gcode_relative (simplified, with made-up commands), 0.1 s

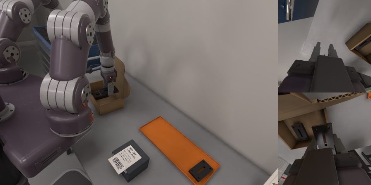R 406 -22 152, 0 -1 -100, -45 -90 1, 55. L 480 356 161, -3 0 -100, 1 -100 0, 30. Base. Camera -141 -523 683, 71 39 -59, 54 -83 9

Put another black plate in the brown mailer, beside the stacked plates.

T1 G91 G1 X5.5 Y13.4 Z-14.7 A0.0 B0.0 C0.5 S45.4
